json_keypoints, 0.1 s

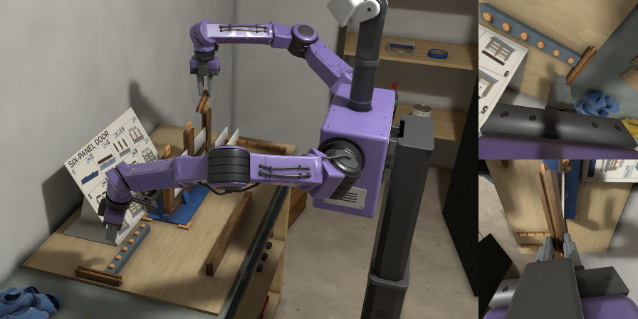R 586 -248 1192, -1 -6 -100, 99 16 -2, 22. L 645 347 987, 27 -5 -96, -25 96 -12, 0. Base. Camera -21 1411 1924, 24 -84 -49, -96 -29 3
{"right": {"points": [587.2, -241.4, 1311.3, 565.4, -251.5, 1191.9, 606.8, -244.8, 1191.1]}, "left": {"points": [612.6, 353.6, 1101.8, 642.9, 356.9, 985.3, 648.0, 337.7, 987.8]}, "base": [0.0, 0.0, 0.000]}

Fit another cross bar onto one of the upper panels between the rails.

{"right": {"points": [599.3, -236.0, 1287.2, 589.3, -243.3, 1167.4, 609.7, -243.2, 1167.5]}, "left": {"points": [632.9, 389.6, 1062.7, 672.1, 398.2, 949.2, 672.9, 378.2, 949.7]}}
